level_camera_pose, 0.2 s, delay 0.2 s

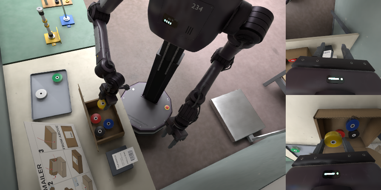R -81 917 370, -30 94 -15, 45 0 -89, 58. L 251 869 169, -22 88 -41, 38 -31 -87, 56. Base. Camera 1819, 13 90 42, 99 -15 0
R480729342470594485545500411058 L563717292478588459538469413056 B500500500

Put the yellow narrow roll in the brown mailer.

R480735342470594485545500411045
